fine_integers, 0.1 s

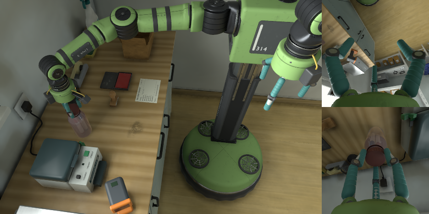R 313 -718 165, -2 -3 -100, 96 28 -2, 48. L 409 -61 464, 0 0 -100, 0 100 0, 102. Camera 849 -281 965, -59 -10 -80, -13 99 -2
31289,-71788,16516,18801,25101,-546,4848,40908,-6059,46425,-20,31403,-19,10200

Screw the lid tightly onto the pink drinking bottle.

31360,-71670,15816,18807,25107,-109,3608,40924,-6078,46419,-20,31408,-14,10200
